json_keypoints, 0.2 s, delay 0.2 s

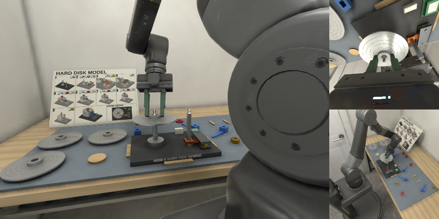R 452 43 129, -39 18 -90, -42 -91 0, 36. Base. Camera -23 175 261, 92 -32 -24, -34 -94 -3
{"arm": {"points": [498.5, 21.0, 237.4, 463.1, 67.9, 129.1, 440.0, 17.3, 129.0]}, "base": [0.0, 0.0, 0.000]}

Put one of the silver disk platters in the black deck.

{"arm": {"points": [498.8, 21.0, 184.6, 461.0, 62.4, 76.2, 442.9, 22.7, 76.1]}, "base": [-0.1, 0.0, 0.000]}
